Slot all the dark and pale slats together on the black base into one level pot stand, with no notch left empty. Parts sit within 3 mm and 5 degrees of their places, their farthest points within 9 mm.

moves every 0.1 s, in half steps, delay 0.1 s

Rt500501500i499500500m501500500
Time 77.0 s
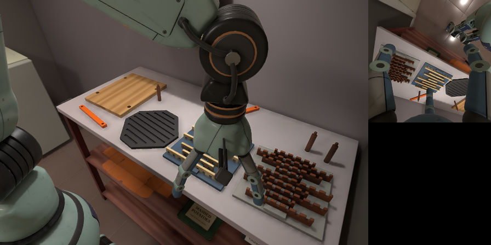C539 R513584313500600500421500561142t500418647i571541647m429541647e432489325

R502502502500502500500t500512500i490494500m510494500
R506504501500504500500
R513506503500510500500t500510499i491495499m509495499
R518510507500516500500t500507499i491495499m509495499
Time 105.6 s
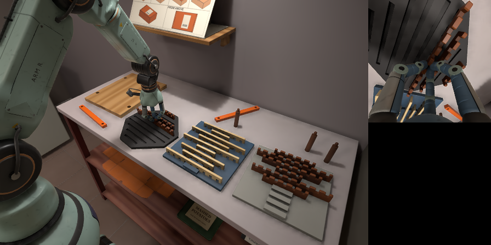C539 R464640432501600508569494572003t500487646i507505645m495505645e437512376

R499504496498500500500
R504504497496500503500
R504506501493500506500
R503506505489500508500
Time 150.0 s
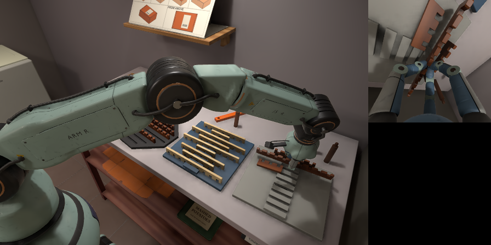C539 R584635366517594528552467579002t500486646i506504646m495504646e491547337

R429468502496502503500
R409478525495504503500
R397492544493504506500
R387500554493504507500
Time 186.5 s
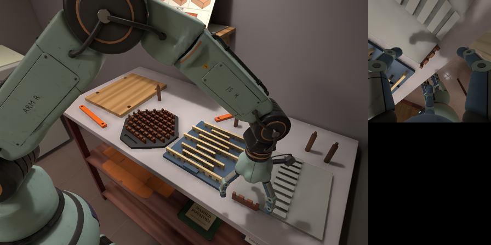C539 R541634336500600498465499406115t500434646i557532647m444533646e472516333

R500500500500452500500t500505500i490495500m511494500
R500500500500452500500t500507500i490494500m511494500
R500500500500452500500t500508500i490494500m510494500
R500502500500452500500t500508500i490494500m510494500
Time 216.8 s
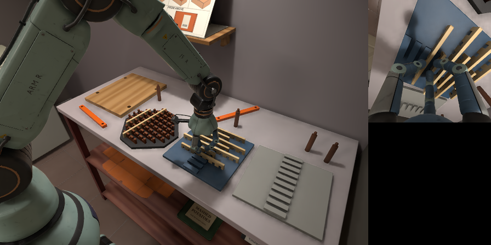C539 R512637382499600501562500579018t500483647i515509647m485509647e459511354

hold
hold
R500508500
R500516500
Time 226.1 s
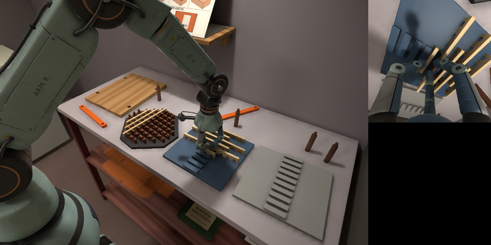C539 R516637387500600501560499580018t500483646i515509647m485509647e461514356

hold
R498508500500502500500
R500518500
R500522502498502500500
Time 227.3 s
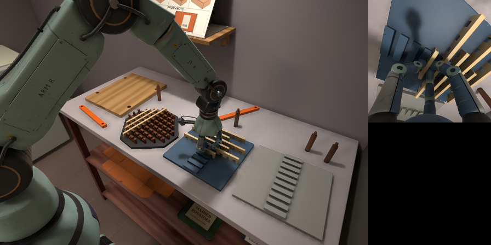C539 R516642388500600500561500579008t500483647i507505647m490506646e463517358

Rt500510496i492494494m510494495
R500498500t500512495i489492493m512493494
R498488500i490492493m510493494
R495476503500498500500
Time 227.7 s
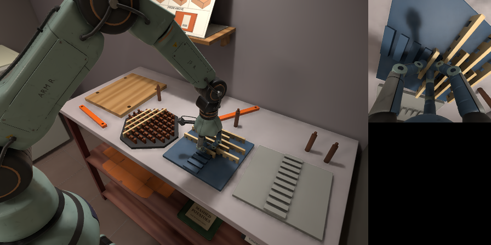C539 R516641388500600500561500579004t500485647i506505646m494505645e462516358

R480464514500490500500t500510495i490492493m508493494
R463458528500480500500
R442472545500468502500
R424488558500458502500
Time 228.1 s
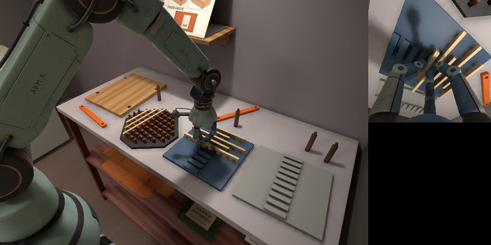C539 R510634392500600500553500585004t500485647i506505646m494505645e458512358

R412496569500450500500i491491493
R405498573500446500500
R403500573500446502500
R403500575500448502500i489493493m510494494
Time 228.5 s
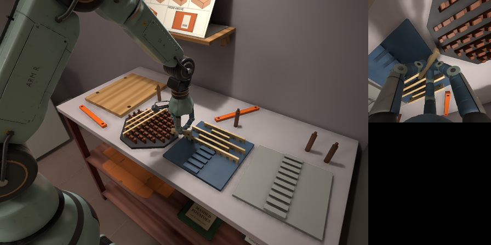C539 R491633407500600500518500598004t500485647i506504646m494504645e448508363

R403500575500446502500
R405500573502446502500
R403500575502446502500
R407500572500448500500
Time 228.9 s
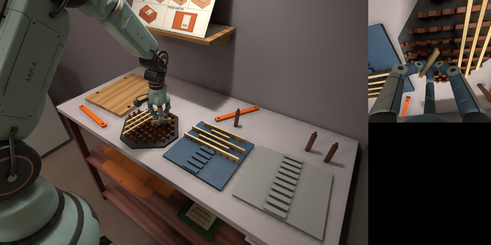C539 R467633425499600500472500596004t500485646i506505646m494505645e436508372

R405500575500448500500
R407500572500450502500
R419504564500454502500
R431508553500462502500
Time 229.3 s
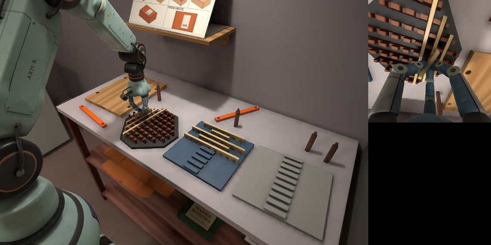C539 R449633439500600499442500581004t500485646i506505646m494505645e430510378

R450506537500474502500
R470502524502484502500
R488500511502492500500
hold
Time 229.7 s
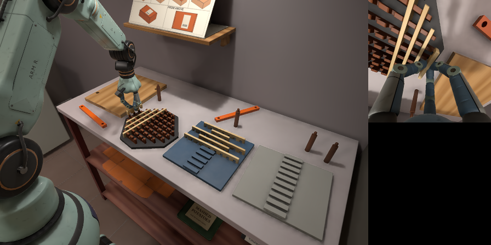C539 R439634446500600499428500569004t500485646i506505646m494505645e425513383

hold
hold
R500506498497500496500
R498512498496500491500
R498516500
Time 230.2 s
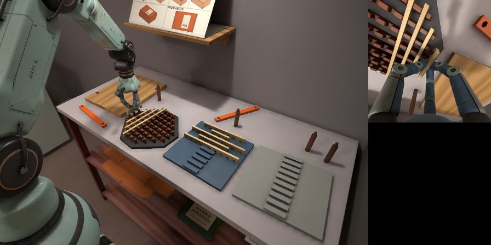C539 R439635446502600498428502569004t500485646i506505646m494505645e424514384

R498516500
R500514500
R500514500
R500510500
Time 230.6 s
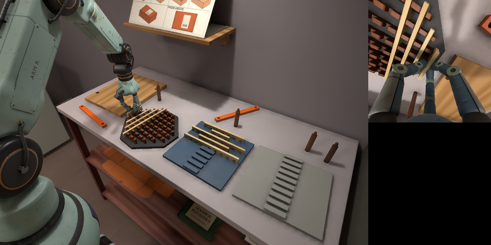C539 R439638446504600498428504569004t500485646i506505646m494505645e424515385

R500506500
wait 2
R500502500t500505498i495496497m505497497
Rt500499500i499500500m501500500
R500500500t500498500i502501500m498501500
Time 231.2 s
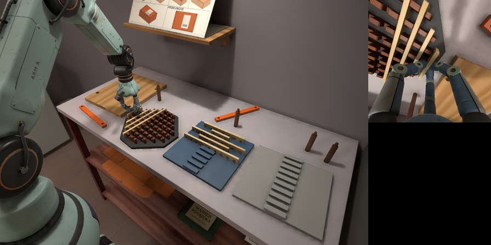C539 R439639446504600498428504569004t500485646i506505646m494505645e424516386

Rt500496500i504502500m497502500
R500492500m497502500
R500484500
R500482500t500501500i505502501m496502501
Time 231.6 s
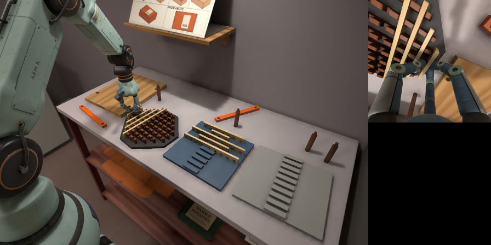C539 R439638446504600498428504569012t500481647i509506646m490507645e424515385

R502486498t500502500i505502501m496501501
R511492492496500499500m496501501
R518496486494500499500
R514502489i501500500
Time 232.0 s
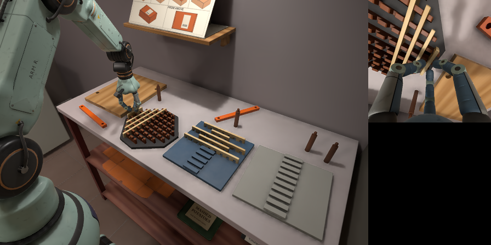C539 R440635445504600496428506569017t500483647i514508647m486508647e424514384

R505508495i501500500
R500514500
R500518500i502500500
R500520500
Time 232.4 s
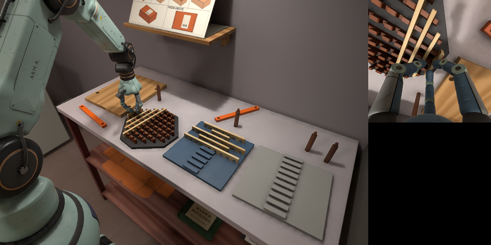C539 R442637444504600495428506569017t500483647i513508646m486508647e425515385

R500518500
R500512500
Rm497502501
Ri501502502
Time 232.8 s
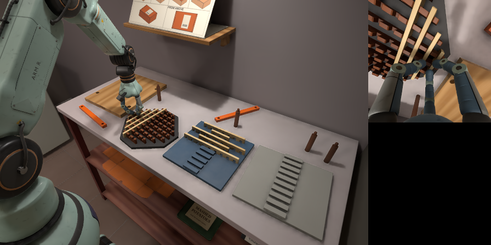C539 R442639444504600496428506569015t500483647i513507645m487507645e425516385

Ri502502502m496503502
R500508500i502503502
R502502500i503503503m496503503
R502494500
R507484496500504500500m496503503
R516478490500510500500
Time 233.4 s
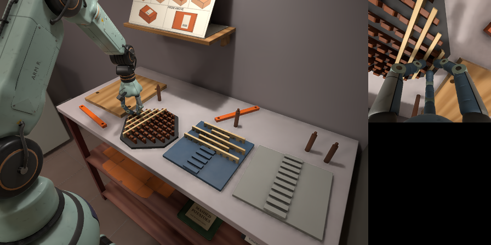C539 R442637443504600495429506570020t500483647i516510648m483510648e425515384

R538478476500520500500i499499499m501499499
R559484459500532500500
R581492445502542500500
R597498437502550500500m501499499
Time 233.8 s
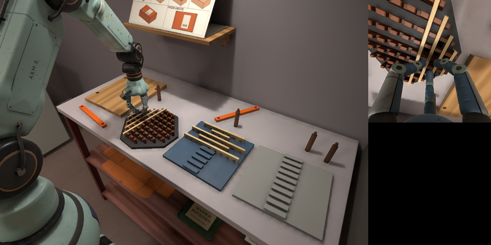C539 R452634437503600495442506581019t500483647i515509647m484509647e428512380

R606500431502556500500
R606500429502558500500
R606500427502558500500
R606500429502556500500
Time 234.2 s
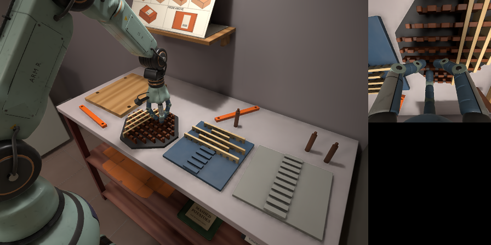C539 R478634420500600497486503599018t500483647i515509647m485508646e441510371

R604500432502554500500
R606500431502556500500
R604500432502556500500
R604502432502556498500
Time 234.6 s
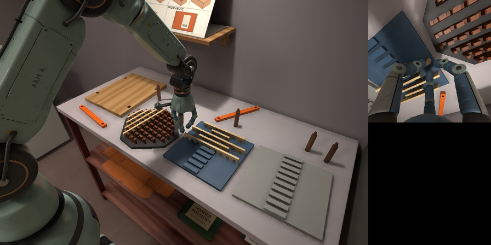C539 R498634407499600499523502597018t500483647i515509647m485508646e450511366

R593506438502550498500
R577514447502542500500
R556514464502530500500
R534512479500518498500
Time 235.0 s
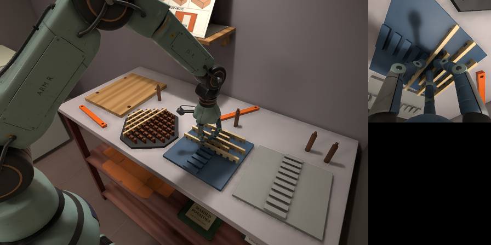C539 R518636394498600501557500582018t500483647i515509647m485508646e462517359

R516504490
R504502497
hold
hold
R500508500500502500500
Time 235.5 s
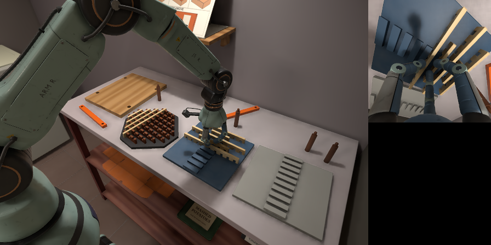C539 R520637392499600500559500581018t500483647i515509647m485508646e463517359

R500518500500504500500
R500524500
R500522500t500505500i495497500m504498500
R500516500
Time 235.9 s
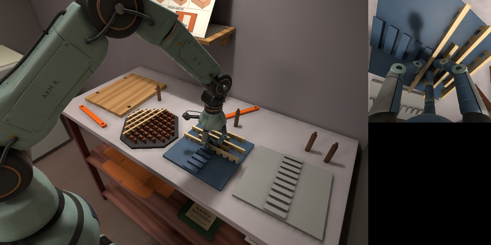C539 R520641392499600500561500580017t500484647i514508647m486508646e464520360

Rt500505500i495497500m504498500
Rt500500499i495496499m502499500
Ri494496499m499500500
Rt500500499i494496499
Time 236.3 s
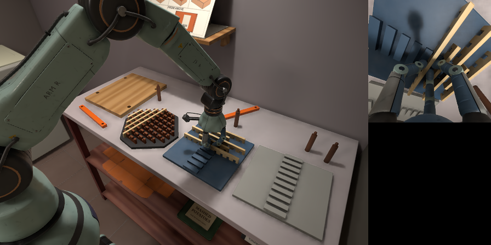C539 R520642392499600500561500580010t500485647i509506647m488507647e465520360

Ri498498499m501499500
Rt500506497i496496496m506496497
Rt500510496i492493494m511494495
R500498500t500512495i490492492m512493493
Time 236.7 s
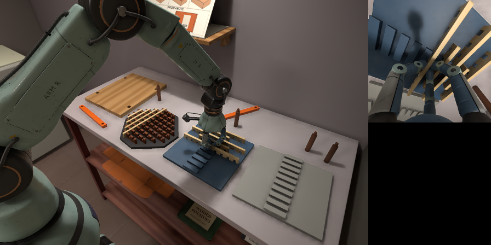C539 R520642392499600500561500580007t500485646i506505646m491506646e465520360

R498488500m508494495
R495476503502498500500i491491494m506494496
R482464512502488500500t500510495i492491494
R465458519500476500500
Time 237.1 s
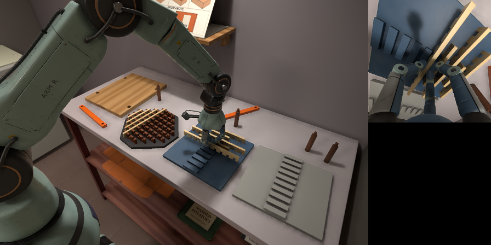C539 R518637394500600501558499582004t500486646i505505646m493505645e462517359

R445472532498462500500
R427488542500452500500
R416496550500444500500
R412498551500440502500i493490494m505493496
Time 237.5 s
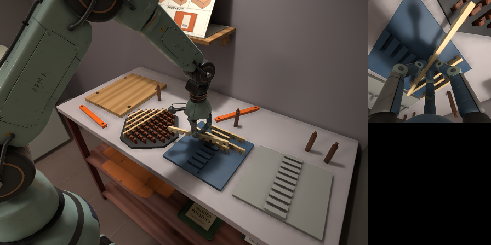C539 R504633402500600501527499596004t500486646i506505646m493505645e453511362

R408500551500438502500
R410500551500438500500
R410500551500438500500
R412500551500440502500
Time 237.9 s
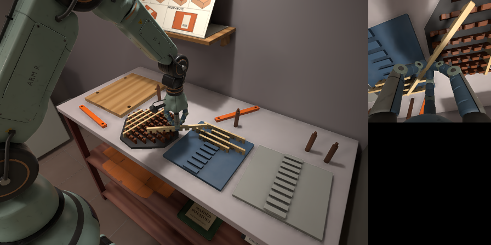C539 R484633413500600500480500598004t500486647i506505646m493505645e444508367

R413500553500440502500
R412500551500442502500
R421504545500448502500i494490494m504493496
R432506538500454500500
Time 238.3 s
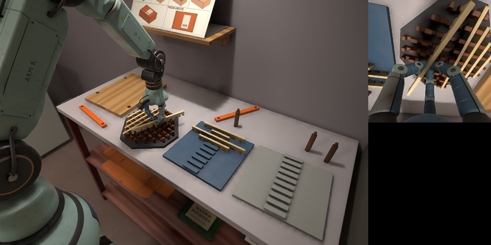C539 R467633423499600500444500583004t500486647i506505646m493505645e438507370

R454506526500468500500
R473502516500482502500
R489500508500492502500
R496500503t500512494i495490495m503494497
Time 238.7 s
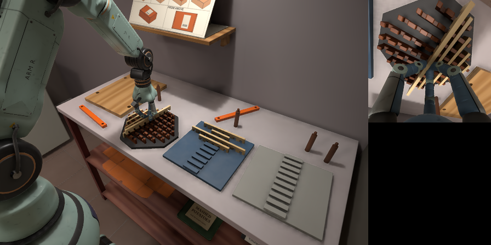C539 R458634428499600499428500569004t500485647i506504645m493504645e433508374

hold
hold
R500504500496500493500
R498510500493498487500
R498514500494498489500
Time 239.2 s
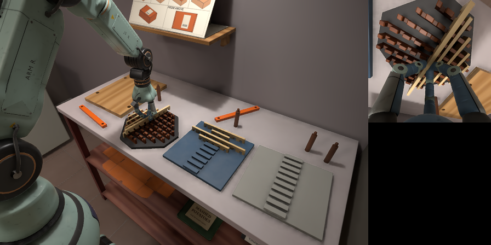C539 R458635428501600498428502569004t500485647i506504646m493504645e432508374

R500516500m502493497
R500516500
R500514500
R500508500
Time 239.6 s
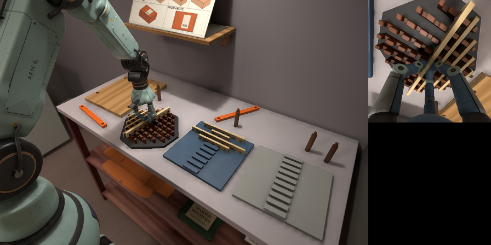C539 R458638428506600496427507568004t500485647i506504646m492504645e432510377

R500504500
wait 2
Rt500506497i498495498m501496499
R500500500t500499500i499500500m500499500
Rt500498500i502501500m498501500
R502498500t500497500i503502500m496502500
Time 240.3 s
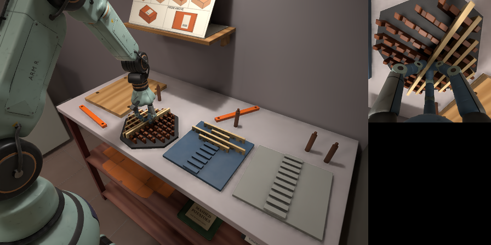C539 R458639428506600496427507568005t500484647i506505646m492505645e432511377

R502492500
R500484500i502501500m498501500
R500482500t500501500
R502484500i505502500m498501501
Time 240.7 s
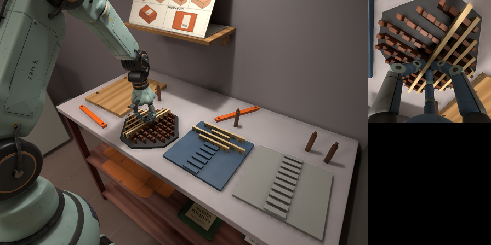C539 R458637428506600496427507568012t500481647i509507646m489506645e431509376

R511490492498502502500i505502501
R517496484i505502501m497502501
R514502489
R505508497m498501501
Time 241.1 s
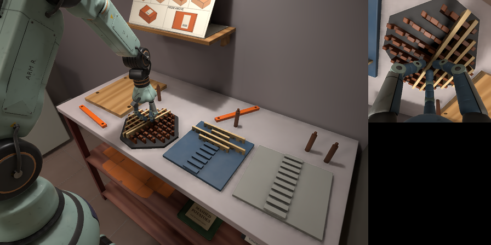C539 R460635426505600495428507569016t500483647i514509646m486508646e433509374

R500516500i501500500
R500520500
R500520500
R500518500
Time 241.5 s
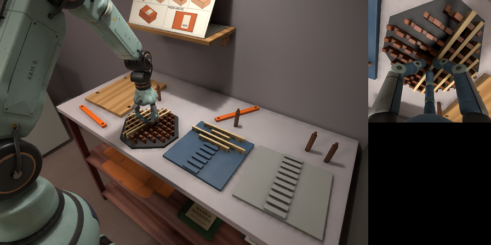C539 R460638426505600495428507569018t500483647i514508646m485509647e433510376

hold
R500510498
hold
Rm499502501
Ri501502502
R502504498m499502502
R502496498498502500500
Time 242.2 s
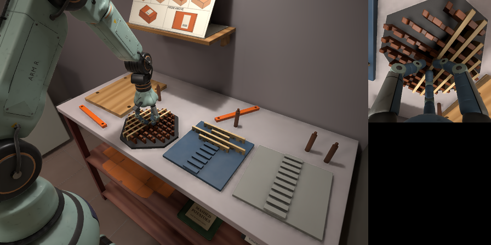C539 R460639426505600496428506569017t500483647i514508646m485508646e434510376

R505486497500504500500m499502502
R513478495500508500500
R528478488500518500500i500500499m501500499
R547484478502532500500i500499499m501499499
